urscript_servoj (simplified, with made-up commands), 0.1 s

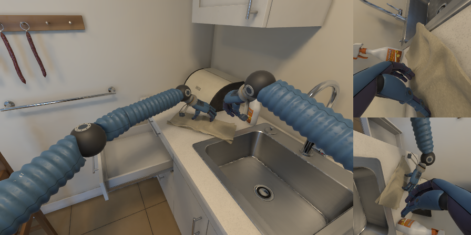R joints 110 39 -86 86 81 -58 -22, 933 -183 1088, 47 -24 -85, 46 89 0, 18, tips 15 25 144, 23 58 142, 6 59 142, -11 59 138. L joints 99 7 -86 34 109 -50 -68, 1111 3 926, 45 5 -89, -19 98 -5, 90, tips 13 11 143, 23 -93 142, 6 -93 142, -11 -94 137. Torso joints 247. Camera 241 -167 1457, 80 31 -51, 36 -93 0
right: servoj([1.9193, 0.6847, -1.4959, 1.5062, 1.4070, -1.0110, -0.3842])
right: rq_move(215)
right: set_thumb([0.015, 0.025, 0.144])
right: set_index([0.023, 0.058, 0.142])
right: set_middle([0.006, 0.059, 0.142])
right: set_ring([-0.011, 0.059, 0.138])
left: servoj([1.7339, 0.1296, -1.5069, 0.5987, 1.8981, -0.8795, -1.1862])
left: rq_move(58)
left: set_thumb([0.013, 0.011, 0.143])
left: set_index([0.023, -0.093, 0.142])
left: set_middle([0.006, -0.093, 0.142])
left: set_ring([-0.011, -0.094, 0.137])
set_torso([0.247])

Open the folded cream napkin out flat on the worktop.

right: servoj([1.9203, 0.6844, -1.4956, 1.5072, 1.4067, -1.0117, -0.3834])
right: set_thumb([0.015, 0.025, 0.145])
left: servoj([1.7363, 0.1363, -1.4981, 0.6078, 1.8995, -0.8810, -1.1823])
left: rq_move(70)
left: set_thumb([0.017, 0.006, 0.142])
left: set_index([0.023, -0.091, 0.142])
left: set_middle([0.006, -0.091, 0.142])
left: set_ring([-0.011, -0.093, 0.137])
